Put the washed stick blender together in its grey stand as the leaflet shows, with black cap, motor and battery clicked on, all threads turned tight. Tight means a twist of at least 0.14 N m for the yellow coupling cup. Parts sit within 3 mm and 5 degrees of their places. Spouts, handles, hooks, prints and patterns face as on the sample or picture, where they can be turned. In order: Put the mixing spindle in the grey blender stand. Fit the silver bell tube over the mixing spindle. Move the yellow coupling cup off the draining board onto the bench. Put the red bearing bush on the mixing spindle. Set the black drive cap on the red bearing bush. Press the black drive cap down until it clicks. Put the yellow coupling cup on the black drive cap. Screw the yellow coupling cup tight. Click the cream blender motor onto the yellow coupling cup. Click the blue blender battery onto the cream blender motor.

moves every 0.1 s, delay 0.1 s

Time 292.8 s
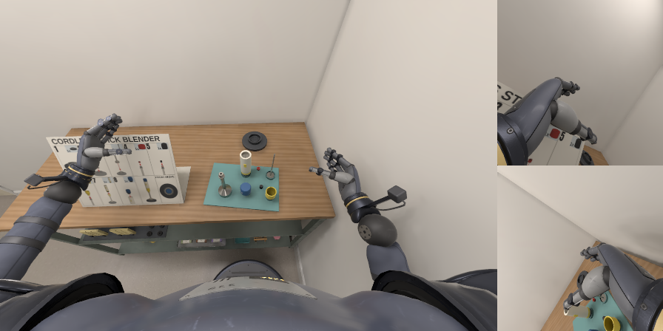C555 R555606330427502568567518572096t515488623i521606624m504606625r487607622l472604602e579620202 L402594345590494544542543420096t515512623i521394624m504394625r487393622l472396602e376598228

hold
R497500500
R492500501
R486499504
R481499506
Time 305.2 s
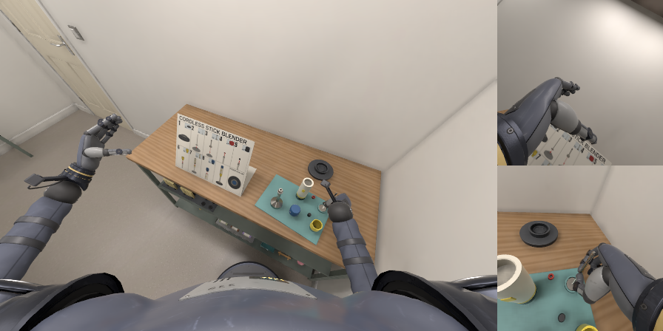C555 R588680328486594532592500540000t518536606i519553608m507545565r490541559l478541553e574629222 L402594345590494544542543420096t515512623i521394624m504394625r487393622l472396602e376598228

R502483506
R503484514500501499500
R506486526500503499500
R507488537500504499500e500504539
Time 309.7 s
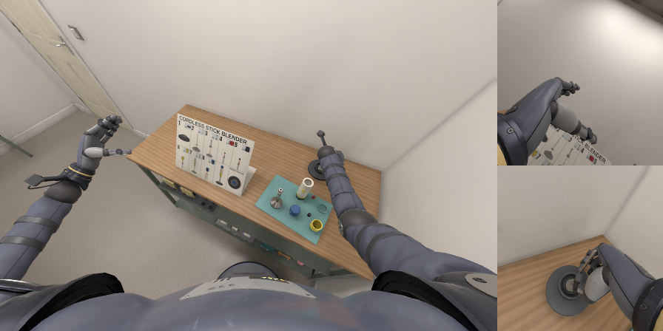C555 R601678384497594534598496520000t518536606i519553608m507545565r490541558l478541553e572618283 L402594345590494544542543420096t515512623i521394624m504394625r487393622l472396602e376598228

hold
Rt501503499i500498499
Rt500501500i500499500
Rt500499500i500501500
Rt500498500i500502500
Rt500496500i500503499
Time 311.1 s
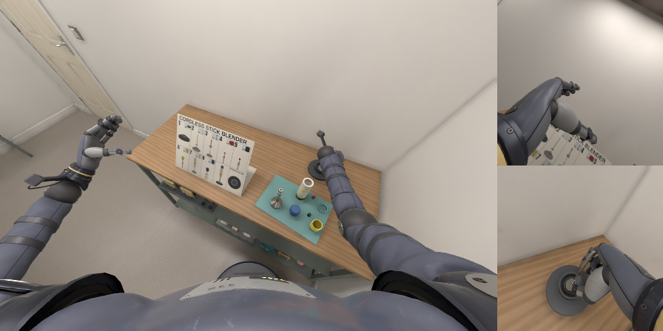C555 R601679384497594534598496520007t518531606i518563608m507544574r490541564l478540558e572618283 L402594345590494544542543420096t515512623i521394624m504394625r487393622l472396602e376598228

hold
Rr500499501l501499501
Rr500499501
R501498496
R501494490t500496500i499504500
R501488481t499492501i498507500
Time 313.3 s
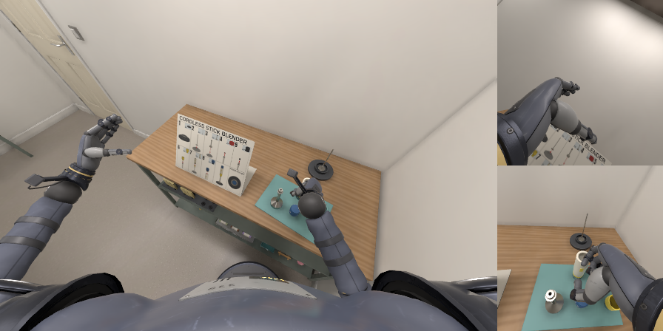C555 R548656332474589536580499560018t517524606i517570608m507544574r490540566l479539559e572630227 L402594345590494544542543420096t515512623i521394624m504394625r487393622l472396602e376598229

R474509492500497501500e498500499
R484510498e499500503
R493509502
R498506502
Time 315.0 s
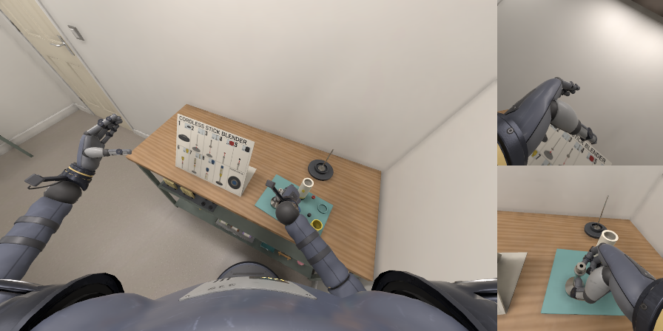C555 R533674334471589535578500563013t517527606i518566608m507544574r490540566l479539559e571631232 L402594345590494544542543420096t515512623i521394624m504394625r487393622l472396602e376598228

R499501500t500501500i500495500
Rt500502500i501495500
Rt500503500i501495500
Rt500504500i501495500
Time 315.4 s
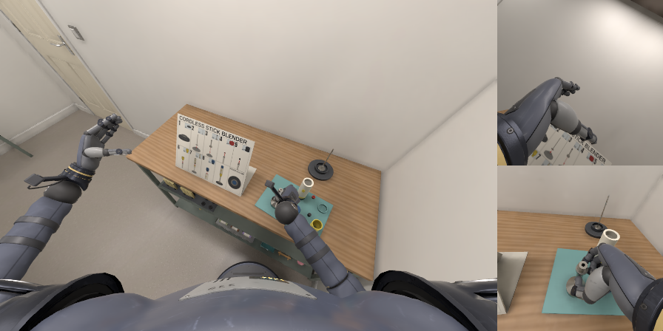C555 R533675335471589535578500563007t518530606i518560608m507544574r490540566l479539559e570631233 L402594345590494544542543420096t515512623i521394624m504394625r487393622l472396602e376598228

Rt500504500i501495500
Rt500500499i500498499
Rt500503498i500496497m500500498r500500498l500500499
Rt501506496i501493495m500500497r500500497l501500497
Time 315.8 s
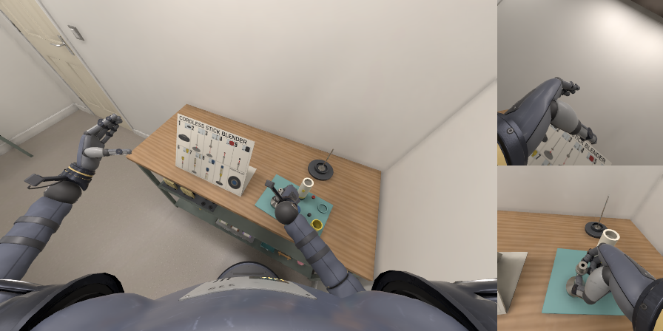C555 R533674335471589535578500563005t518531607i519558609m507544574r490540566l479539559e570631233 L402594345590494544542543420096t515512623i521394624m504394625r487393622l472396602e376598228

Rt501507497m500500497r500500497
Rm500500497r500500497l501501497
Rm500500497r500500497
Rm500500497r500500497l500500498
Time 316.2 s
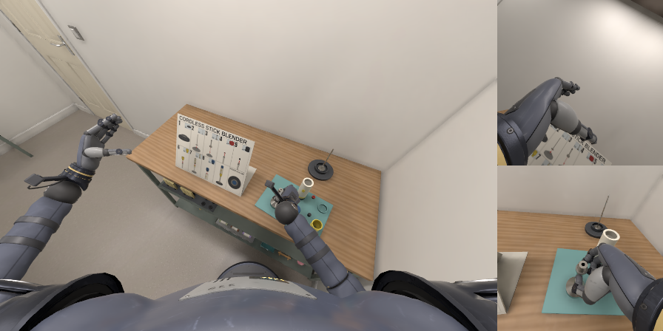C555 R533674335471589535578500563003t518533606i519558608m507544570r490540562l479540556e570631233 L402594345590494544542543420096t515512623i521394624m504394625r487393622l472396602e376598228

R500495500m500500497r500500497l500500498
R501489500
R501478501m500500497r500501497l500501498
R503467501500501500500
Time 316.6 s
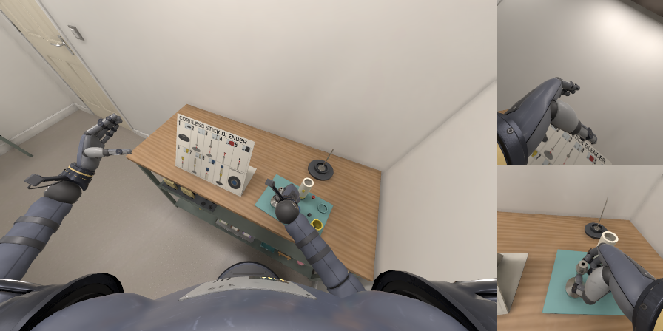C555 R533671334471589535578501563003t518533606i518558608m507544566r490540559l479540553e570631232 L402594345590494544542543420096t515512623i521394624m504394625r487393622l472396602e376598228

R506458504500503500500e499500509
R509454507500505500500m500501498r500501499l500501499e500500517
R515453512500506500500e503500524
R520456515500507500500e502499528
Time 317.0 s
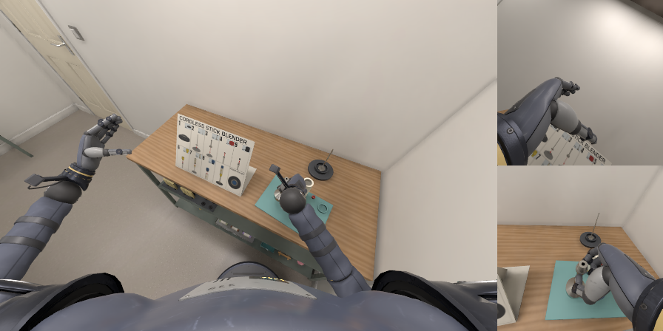C555 R536653337473589537581501558003t518533606i518558608m507545563r490541557l478541552e570632236 L402594345590494544542543420096t515512623i521394624m504394625r487393622l472396602e376598228

R525460519500508500500t499505497r499501499e500498529
R528464521500508500500e500497530
R531469523500507500500
R534472525500507500500
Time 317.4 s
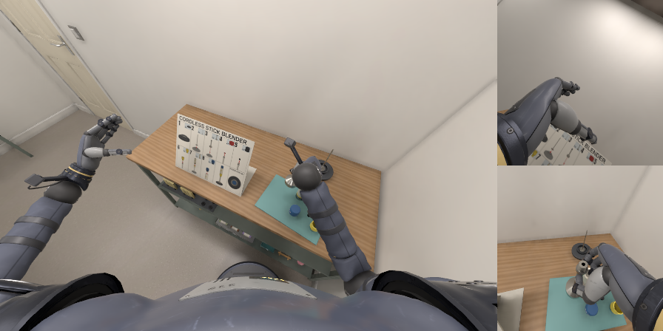C555 R548636346477589540587501549004t518533606i518558608m507545563r490542556l478541551e571631249 L402594345590494544542543420096t515512623i521394624m504394625r487393622l472396602e376598228

R536476527500508499500
R537479528500508499500
R538482528500507500500e510489528
R538484528500507500500e512487527
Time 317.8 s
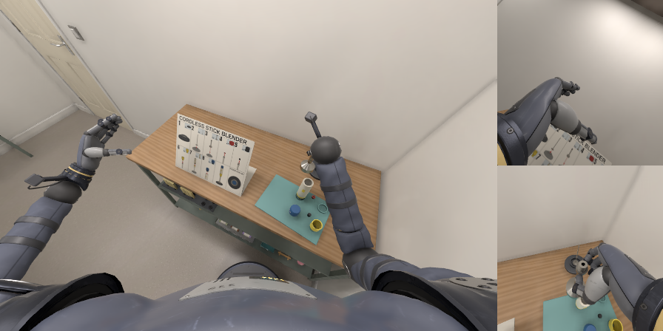C555 R564626358482589542592501539004t518533606i518558608m507545563r490542556l478542551e573628262 L402594345590494544542543420096t515512623i521394624m504394625r487393622l472396602e376598228

R539487528501508500500e511487526
R539489529501508500500e509486524
R540492530500507500500e509485524
R540495529500507500500e509485523
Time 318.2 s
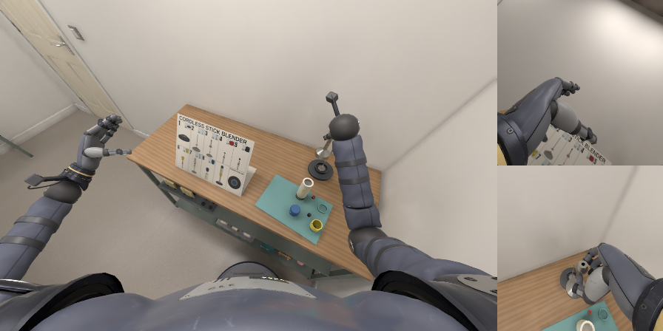C555 R581621371486589544596501528004t518533606i518558608m507545563r490542556l478542551e577622274 L402594345590494544542543420096t515512623i521394624m504394625r487393622l472396602e376598228

R537500527501506499500e508486519
R533504524501505499500e507487515
R524509517
R515513510
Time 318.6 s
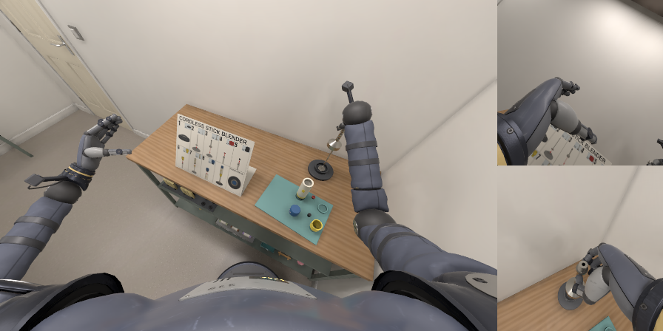C555 R597622382490589545598501520004t518533606i518558608m507545563r490542556l478542551e581615282 L402594345590494544542543420096t515512623i521394624m504394625r487393622l472396602e376598228

R507513504
R501511501
R499506499
hold
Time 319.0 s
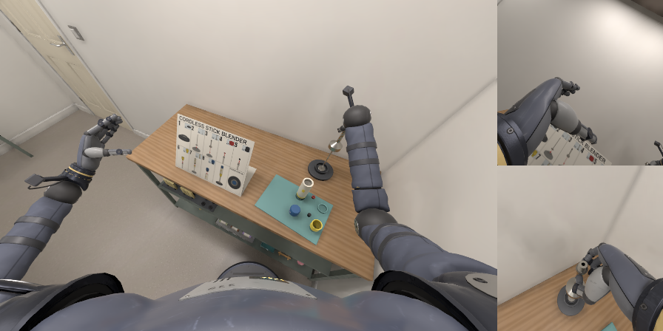C555 R600627384491589545598500520004t518533606i518558608m507545563r490542556l478542551e582615282 L402594345590494544542543420096t515512623i521394624m504394625r487393622l472396602e376598228

R500499500
hold
hold
hold
R499505499
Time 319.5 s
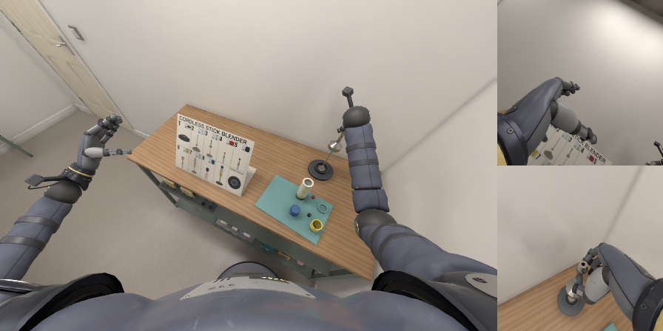C555 R600627384491589545598500520004t518533606i518558608m507545563r490542556l478542551e581615282 L402594345590494544542543420096t515512623i521394624m504394625r487393622l472396602e376598228

R499512499500500499500
R499522499500501498500
R499530500501501498500
R499536499
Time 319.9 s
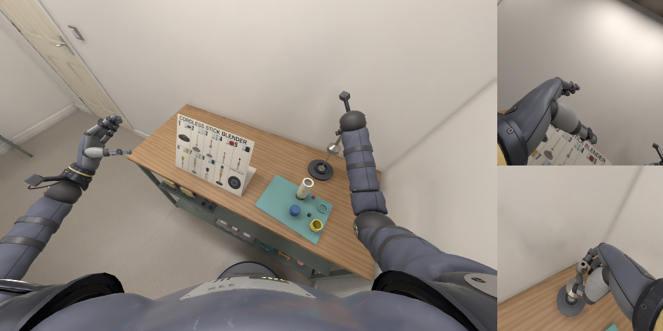C555 R600633384492589545598499519004t518533606i518558608m507545563r490542556l478542551e581617281 L402594345590494544542543420096t515512623i521394624m504394625r487393622l472396602e376598228

R499537499
R500538499e499504493
R500536500
R501536499
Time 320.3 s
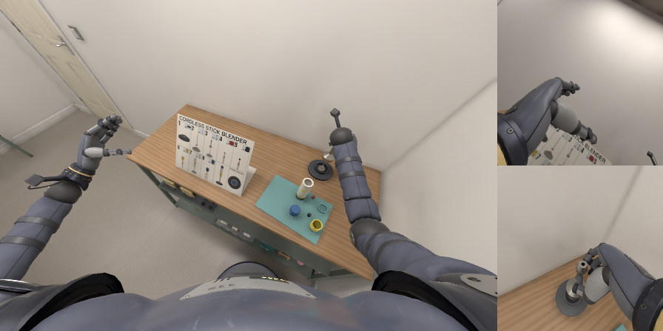C555 R599649384493589546598498519004t518533606i518558608m507545563r490542556l478542551e579619277 L402594345590494544542543420096t515512623i521394624m504394625r487393622l472396602e376598228

R500536499
R500529500
R499521500
R499516499
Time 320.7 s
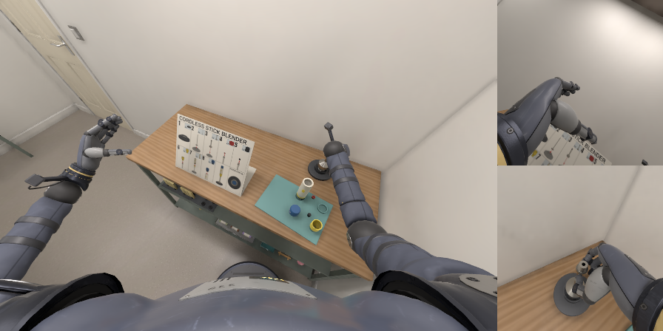C555 R599665384493589546598498519004t518533606i518558608m507545563r490542556l478542551e577621276 L402594345590494544542543420096t515512623i521394624m504394625r487393622l472396602e376598228

R500513499
R500511500
R500509500
hold
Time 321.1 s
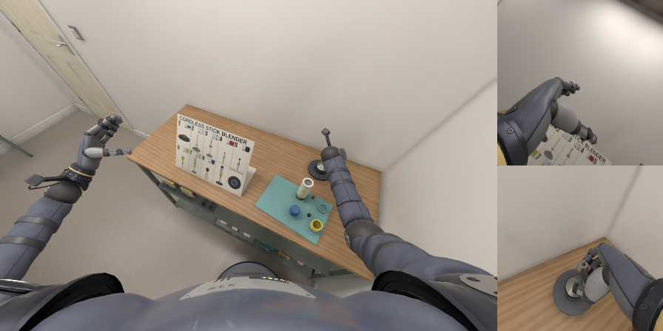C555 R599671384493589546598498519004t517533606i518558608m507545563r490542556l478542551e575621277 L402594345590494544542543420096t515512623i521394624m504394625r487393622l472396602e376598228

hold
R500500499
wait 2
Rt500502499i501496498
Rt499500500i500499500
Rt500498500i500502500
Rt500497500i499503500
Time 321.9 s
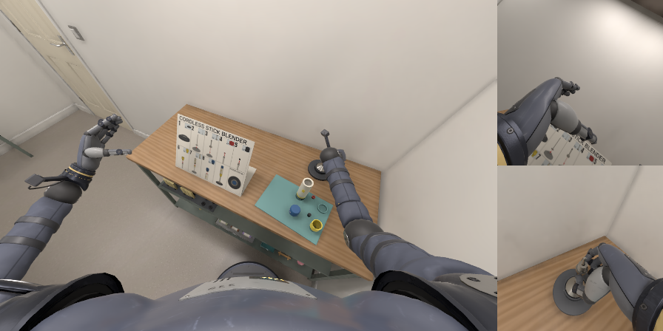C555 R599673384493588546598498519004t517533607i519559609m507545563r490542556l478541551e575621277 L402594345590494544542543420096t515512623i521394624m504394625r487393622l472396602e376598228

Rt500496501i499504500
Rt500495500i499507499m500499503r500499502l500500502
Rt500497499m500499507r501497503l500499504
Rt500499499i500503499m500498507r500499506l500499503
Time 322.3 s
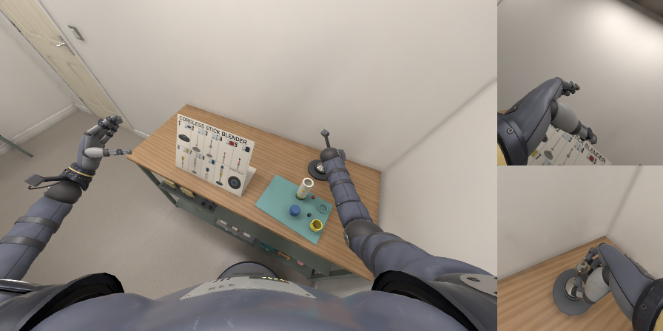C555 R599673384493589546598498519011t517528607i518564608m507545564r490542557l478542552e575621277 L402594345590494544542543420096t515512623i521394624m504394625r487393622l472396602e376598228

Rm500500506r500499504l501498504
Rm500500505r500500503l501499504
Rr500500502l501499503
Rr500500502
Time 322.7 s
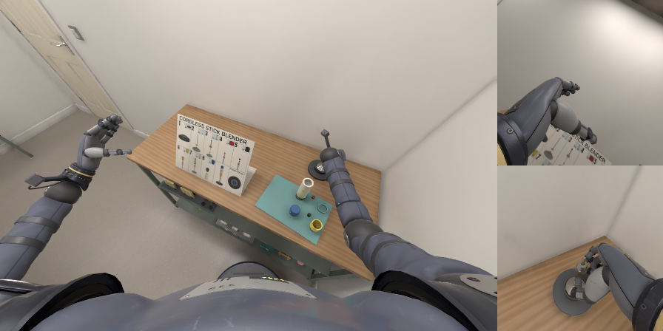C555 R599673384493589546598498519013t517527606i517567608m507544572r490540562l478539557e575621277 L402594345590494544542543420096t515512623i521394624m504394625r487393622l472396602e376598228

Rr500500502l500500501
Rr500500502l500500501
Rr500500502
R500499499
R501498496
R502496492
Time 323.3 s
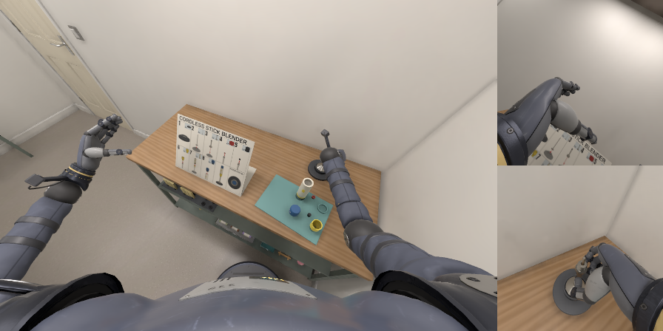C555 R599672384493589546598498519013t517527606i517567608m507543574r490540566l478539559e575621277 L402594345590494544542543420096t515512623i521394624m504394625r487393622l472396602e376598228

R502492488
R502492488
R501495491
R501497495
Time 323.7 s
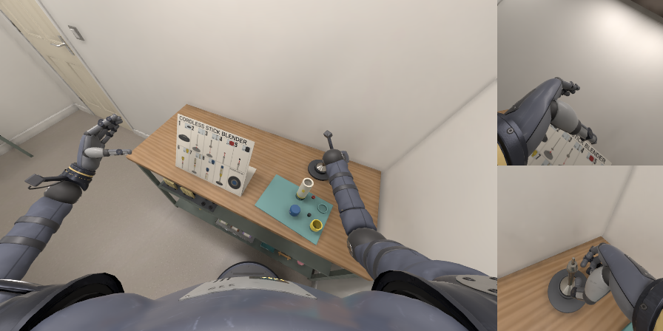C555 R600670379493588546598498519013t517527606i517567608m507543574r490540566l478539559e577623272 L402594345590494544542543420096t515512623i521394624m504394625r487393622l472396602e376598228

R500499498
hold
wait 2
Rt500499501i500501502m499500501
Rt501494509i499509511m499501512r500499505l501499501
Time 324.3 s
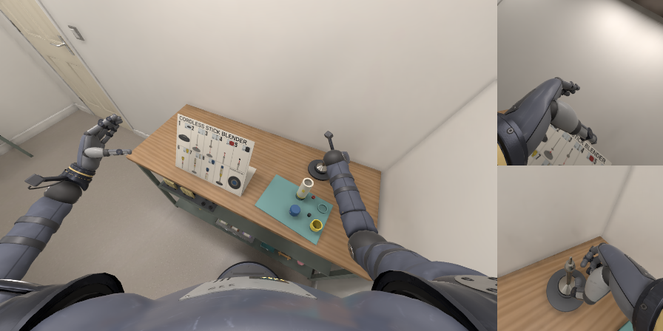C555 R600669378493589546598498519013t517527606i517567608m507543574r490540566l478539559e577623270 L402594345590494544542543420096t515512623i521394624m504394625r487393622l472396602e376598228

Rt501480517i500523517m498510532r499501525l502497513
Rt501469515i502531513m498538546r497527550l499509538
Rt498469507i504524505m498559536r498559548l493542546
Rt498482500i504511500m500543516r499558527l491562528
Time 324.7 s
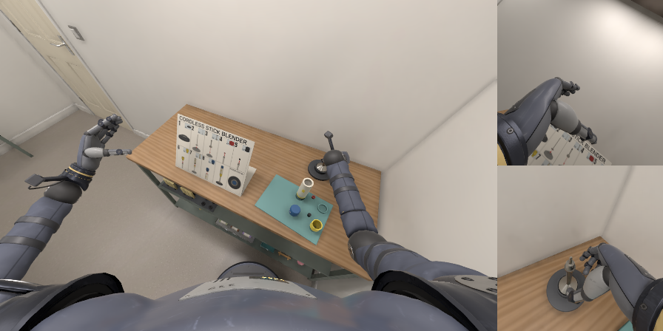C555 R600669378493589546598498519066t518501624i518597626m504567618r488552609l479540589e577623270 L402594345590494544542543420096t515512623i521394624m504394625r487393622l472396602e376598228

Rt497492498i502506498m500525501r500534506l495552504
Rt498498499i501503499m500511499r500517498
Rt499499500m500507500l500510495
Ri500501500l500505497
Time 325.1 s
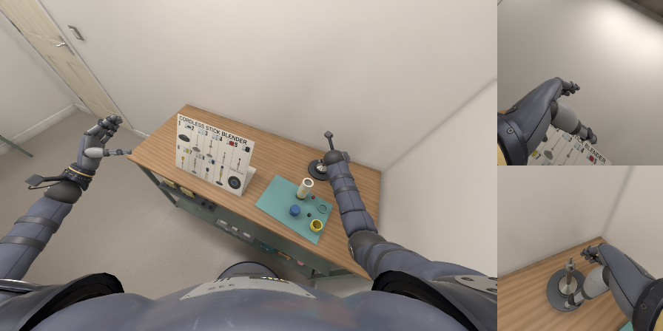C555 R600669378493589546598498519096t515489623i521606624m504605625r488604623l472600605e577623270 L402594345590494544542543420096t515512623i521394624m504394625r487393622l472396602e376598228

R500500499t500508501i500492501m500495500r500498499l500495502
R499500495t500516501i500484501m500488500r500489499l501492504
R497500488t500515501m500488500r500489500e505504488
R493501477t500512500i500489500m500488500r500488500l500494503
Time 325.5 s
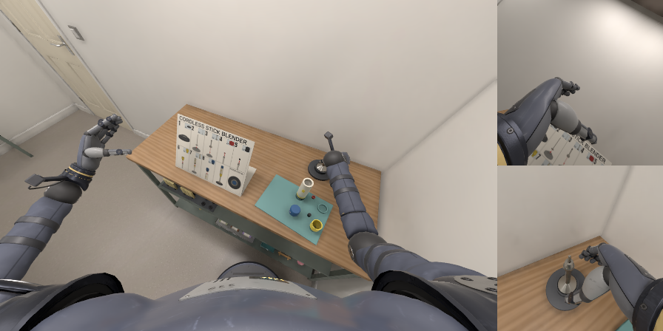C555 R600669377493589546598498519080t515500624i521593625m504598625r488598621l472597606e577624269 L402594345590494544542543420096t515512623i521394624m504394625r487393622l472396602e376598228

R489501467t500506500m500490500r500489500l500492503
R486500458500501500500m500495500r500495500l500497501
R485500452t500502500i500499500m500501500r500496500l500496501
R484501449499501501500t500507500i500497500m500501500e499507453
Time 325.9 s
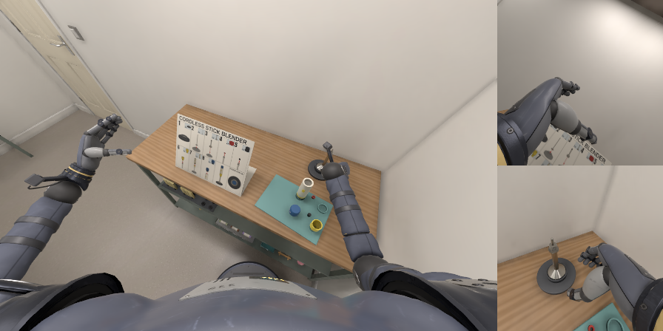C555 R594669361494589546598498518063t515508624i521585625m504587625r488588622l472590609e578628256 L402594345590494544542543420096t515512623i521394624m504394625r487393622l472396602e376598228

R484500449499502501500t500502500i500499500m500498500e499504454
R484500450t500498500i500501500e496502454
R483502450500501501500e494499453
R483502450500502501500i500501500m500499500e494496453
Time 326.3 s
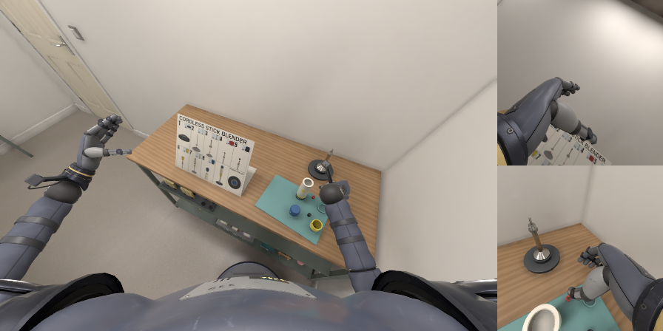C555 R587669339494589546599499516061t515510624i521585625m504586625r488586622l472588609e576630235 L402594345590494544542543420096t515512623i521394624m504394625r487393622l472396602e376598228

R483502450
R483503450499501501500
R484504451499501501500e491487455
R484506454499501500500e499484460
